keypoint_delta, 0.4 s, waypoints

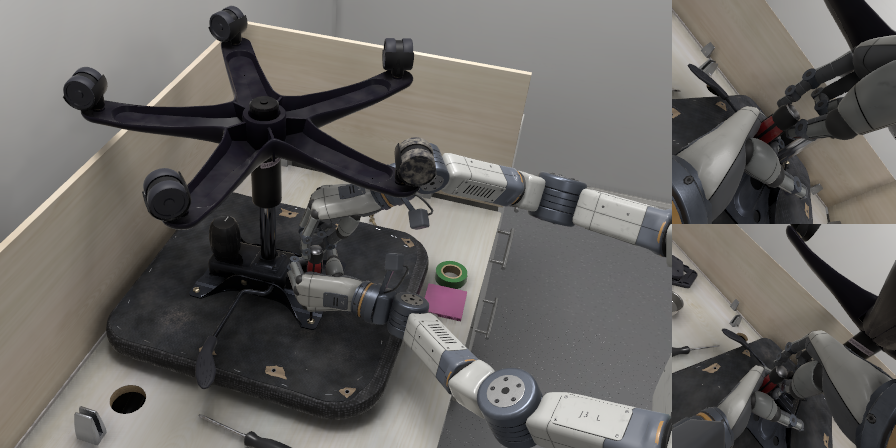R -8 803 918, -36 93 -4, -93 -37 -8, 2, tips 3 35 124, 27 59 125, 6 45 69, -10 41 63, -22 40 56. L -37 856 974, -43 0 90, 90 0 43, 32, tips 15 12 123, 19 -34 74, 5 -35 72, -9 -32 71, -19 -32 66. Camera 1033, 2 63 78, 100 -3 0

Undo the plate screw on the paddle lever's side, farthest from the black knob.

R499502499507502500494497499t498494500i502506500m500500500r500500499l500500499 L500500501504500501496500498t500500500i500500499m500500500r500500500l501500500
